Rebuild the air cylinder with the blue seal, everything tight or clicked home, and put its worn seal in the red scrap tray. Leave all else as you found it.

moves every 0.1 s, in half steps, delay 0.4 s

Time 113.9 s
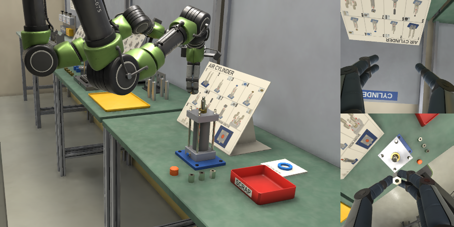C518 R523582572500600500485500401008t500484645i512510647m488506647e466556494 L511554638583540540457499590080t500549646i512452647m488452647e398562568

R494552382498466501500i500492497
R479572393498474501500t500508497
R466594417498484501500
R457608438498492501500t500505498i500494498m500497499
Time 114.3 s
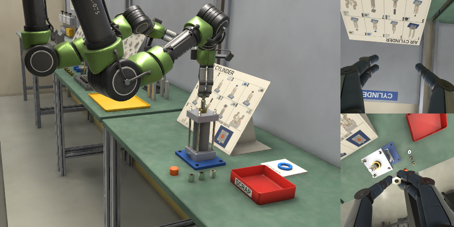C518 R529581555500600501508501400007t500483645i512509646m488506646e468557487 L511554638583540540457499590080t500549646i512452647m488452647e398562568

R452620455
R452622464500498500500
R451624467
R451624469t500506498i500493497m500495498
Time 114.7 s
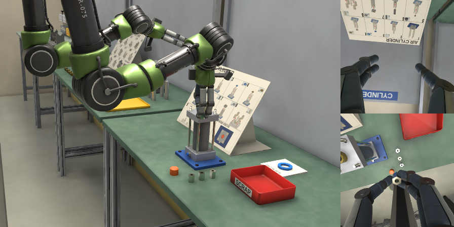C518 R526595535500600501526501403007t500484645i512510647m488506646e460560477 L511554637583540540457499590080t500549646i512452647m488452647e398562568

R458624473t500507498i500492497
R464622478t500508497m500494497
R477608486
R488586492
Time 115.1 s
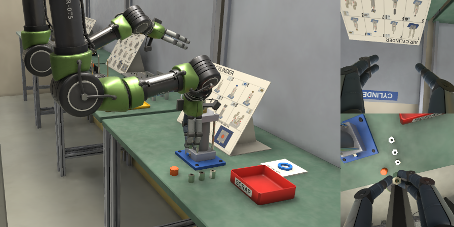C518 R518616529500600500527500404008t500483645i512510647m488506647e449562470 L511554638583540540457499590080t500549646i512452647m488452647e398562568

R497552497m500495498
hold
hold
R497500499t500505499i500493498m500497499
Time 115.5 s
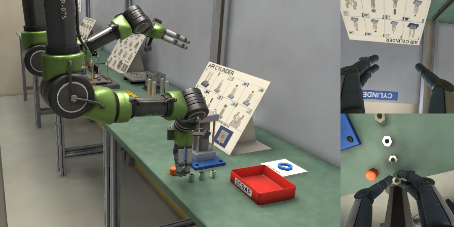C518 R512637525499600500527500404007t500484645i512509647m488506646e444562467 L511554637583540540457499590080t500549646i512452647m488452647e398562568

hold
Rt500504499i500495498
Rt500502499i500499499m500499499
Rt500500499i500501500m500501500
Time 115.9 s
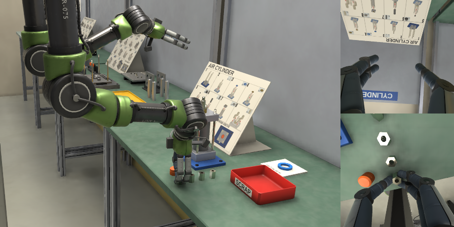C518 R513642525500600500527500404007t500484645i512510647m488506646e445562468 L511554638583540540457499590080t500549646i512452647m488452647e398562568

Rt500498500i500502500m500502500
Rt500497500i500504500m500504500
Rt500496500i500505500m500505500
Rt500488500i500516500m500520500
Rt500481500i500522500m500527500
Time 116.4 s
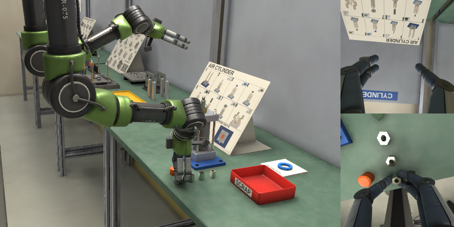C518 R512642525500600500527500404009t500482645i512510647m488507647e444562468 L511554638583540540457499590080t500549646i512452647m488452647e398562568

Rt500475500i500526500m500530500
Rt500473500i500527500m500528500
Rt500478500i500523500m500523500
Rt500488499i500515499
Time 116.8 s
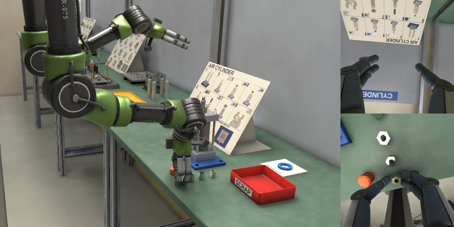C518 R512642525500600500527500404028t500474645i512520647m488518647e444562468 L511554637583540540457499590080t500549646i512452647m488452647e398562568

Rt500497499
hold
hold
hold
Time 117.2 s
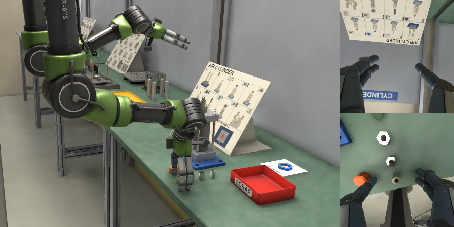C518 R512642525500600500527500404089t500445646i512550648m488551647e444562468 L511554638583540540457499590080t500549646i512452647m488452647e398562568

R500492500
R497472499t500500501
R497448499
R497418499
R499396498
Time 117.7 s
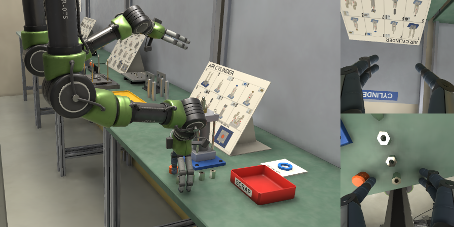C518 R512642525500600500527500404094t500444645i512555646m488555647e445562468 L511554638583540540457499590080t500549646i512452647m488452647e398562568

R499380498
R499374498
R497372499
R498372501
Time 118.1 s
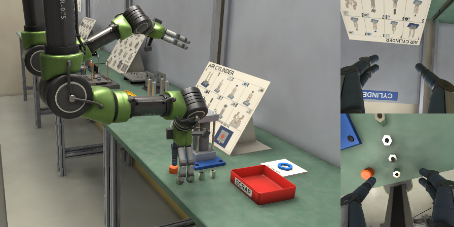C518 R512632525500600501527500404094t500444646i512555646m488555647e443562467 L511554638583540540457499590080t500549646i512452647m488452647e398562568

R502374510
R508378523498498501500
R517392545498496501500
R525408568498492501500
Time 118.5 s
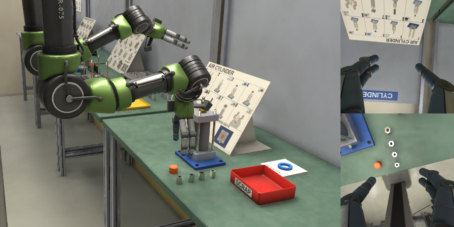C518 R512610525500600501527501404094t500444646i512555646m488555647e441562466 L511554637583540540457499590080t500549646i512452647m488452647e398562568

R535434590501490502500
R541454604501488502500
R543472612500488500500
R542482617500488500500
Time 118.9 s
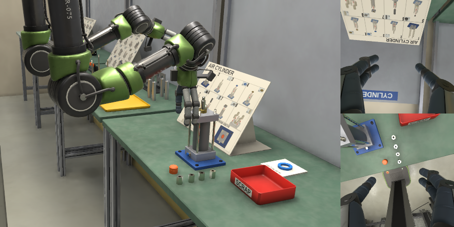C518 R514590530500600500528500404094t500444646i512555646m488555647e448562470 L511554637583540540457499590080t500549646i512452647m488452647e398562568

R542488617502488499500
R543492614502488499500
R537506600502488499500
R530526579502492499500
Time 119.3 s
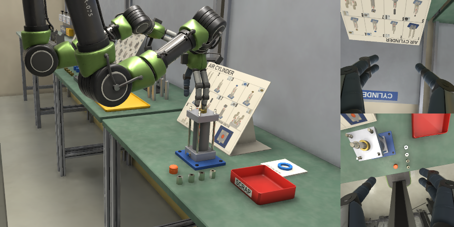C518 R522582548500600499535500406094t500444646i512555646m488555647e463559481 L511554638583540540457499590080t500549646i512452647m488452647e398562568

R516550547502494499500
R509566520
R502576504
R499578498
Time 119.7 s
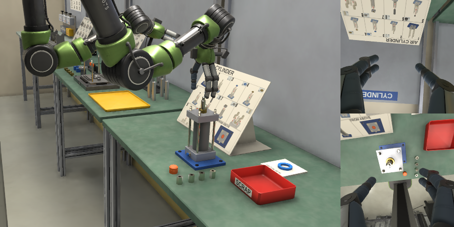C518 R529582568499600499542500409094t500444646i512555646m488555647e475552495 L511554638583540540457499590080t500549646i512452647m488452647e398562568

R498574496
R497566497
R497544499
hold
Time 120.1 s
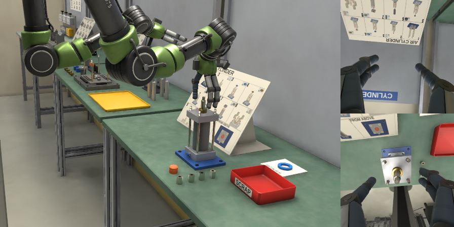C518 R531594572499600499543500410094t500444646i512555646m488555647e477551498 L511554638583540540457499590080t500549646i512452647m488452647e398562568

R499504498
hold
hold
hold
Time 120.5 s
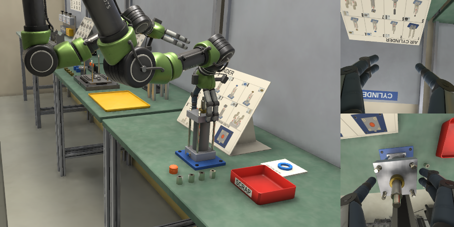C518 R531604572500600500543500410094t500444646i512555646m488555647e476551497 L511554638583540540457499590080t500549646i512452647m488452647e398562568

hold
R499496498t500507500i500491500m500492500
R499494498t500511500i500488500m500489500
Rt500511500i500488500m500489500
Rt500504500i500495500m500496500
Rt500500499i500499500m500500499
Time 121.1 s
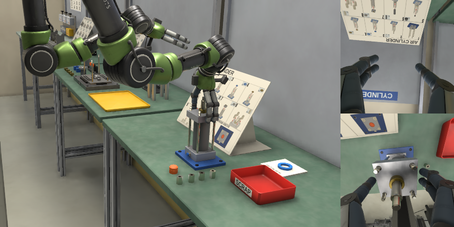C518 R531604572500600500543500410094t500444646i512555646m488555647e476551497 L511554638583540540457499590080t500549646i512452647m488452647e398562568

Rt500514499i500489500m500490500
Rt500529496i500478498m500479498
R497496499t500538491i500470495m500471496
hold
R497496499502500499500t500538490i500468494m500469494
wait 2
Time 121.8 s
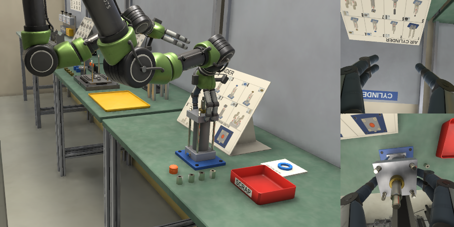C518 R531604572500600500543500410075t500453645i512545647m488545647e476551497 L511554638583540540457499590080t500549646i512452647m488452647e398562568

R498496496
hold
hold
R498494496
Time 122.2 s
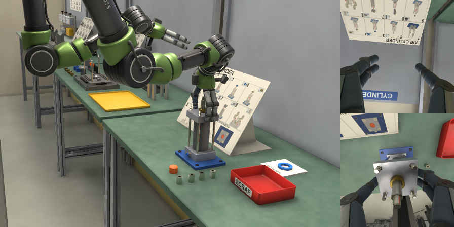C518 R531604572500600500543500410073t500455645i512545647m488545647e475552497 L511554638583540540457499590080t500549646i512452647m488452647e398562568

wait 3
R498482496
R498466496
R498454496
R498448496
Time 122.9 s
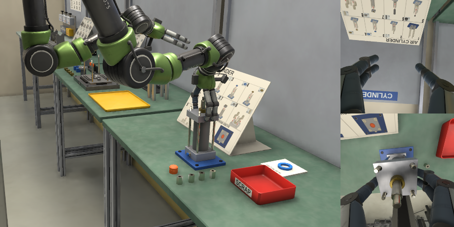C518 R531604572500600500543500410073t500455645i512545647m488545647e475552497 L511554638583540540457499590080t500549646i512452647m488452647e398562568

R498432496
R498416496
R498398486
R499396468500502500500
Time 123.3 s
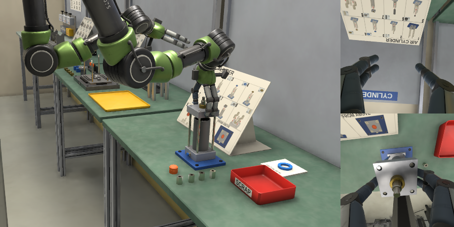C518 R531599572500600501543500410073t500455645i512545647m488545647e475552497 L511554638583540540457499590080t500549646i512452647m488452647e398562568

R499426433500506500500
R499466398498512501500
R498500372498514501500
R499510363498514501500
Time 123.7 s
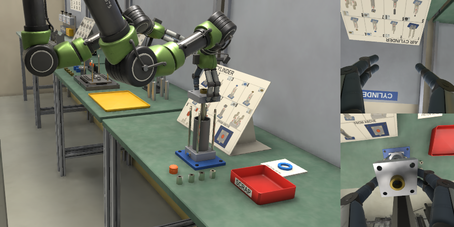C518 R531585571500600501543501410073t500455645i512545647m488545647e477551498 L511554638583540540457499590080t500549646i512452647m488452647e398562568

R499512363500514500500
R500514365500514500500
R501520367498514501500
R502530370498512501500
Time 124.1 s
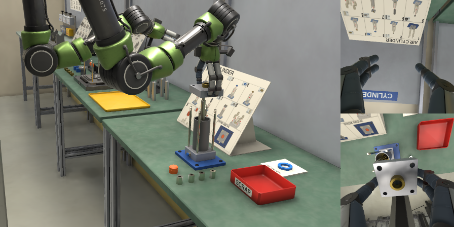C518 R531579554500600501537500407073t500455645i512545647m488545647e474554491 L511554638583540540457499590080t500549646i512452647m488452647e398562568

R504546378498510501500
R508564389500510500500
R511586406
R514602422
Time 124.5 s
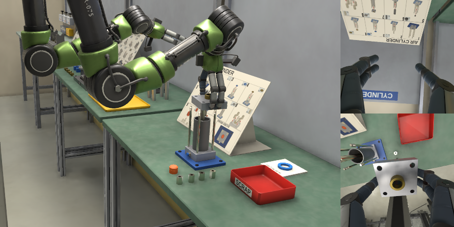C518 R532582530500600501529501404073t500455645i512545647m488545647e466559479 L511554637583540540457499590080t500549646i512452647m488452647e398562568

R517614438497502499500
R520618450
R517622460
R515624465
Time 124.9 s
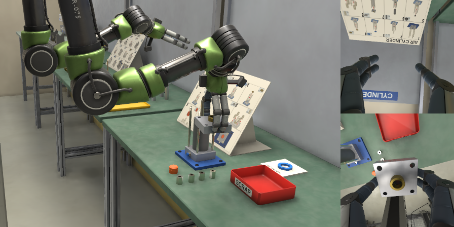C518 R533594512500600501524501403073t500455645i512545647m488545647e458561472 L511554637583540540457499590080t500549646i512452647m488452647e398562568

R510626474
R505622482
R501606493
R499582498
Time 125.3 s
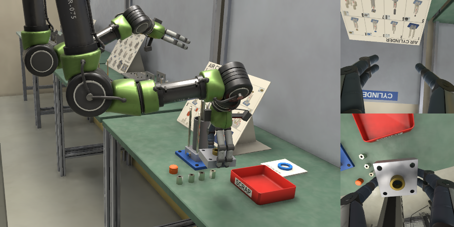C518 R537616503500600501524501403073t500455645i512545647m488545647e456561470 L511554637583540540457499590080t500549646i512452647m488452647e398562568

R498548501
hold
hold
hold
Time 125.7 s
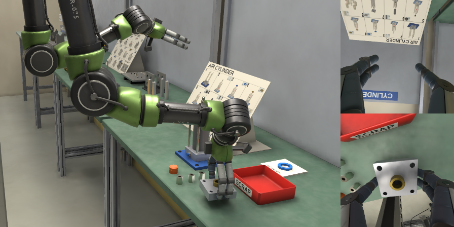C518 R538637500500600500524500403073t500455645i512545647m488545647e459561469 L511554637583540540457499590080t500549646i512452647m488452647e398562568

hold
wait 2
R499498503
hold
R499498503
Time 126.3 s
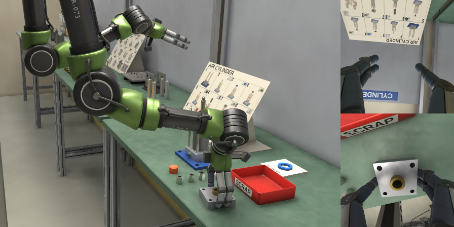C518 R538641500500600500524500403073t500455645i512545647m488545647e460561470 L511554637583540540457499590080t500549646i512452647m488452647e398562568

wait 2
R497500499t500521497i500482498m500482498
Rt500502500i500498500m500498500
R497498499t500499500i500501500m500501500
Rt500498500i500503500m500503500
Rt500497500i500503500m500503500
Rt500495500i500505500m500505500
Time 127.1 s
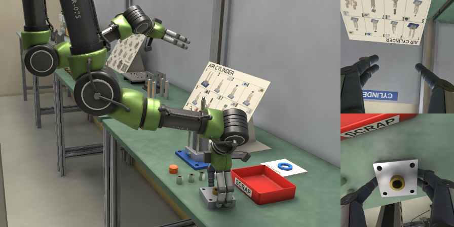C518 R538641501500600500524500403076t500453645i512546647m488546647e460561470 L511554637583540540457499590080t500549646i512452647m488452647e398562568

Ri500504500m500503500
Ri500502500
Rt500500501
hold
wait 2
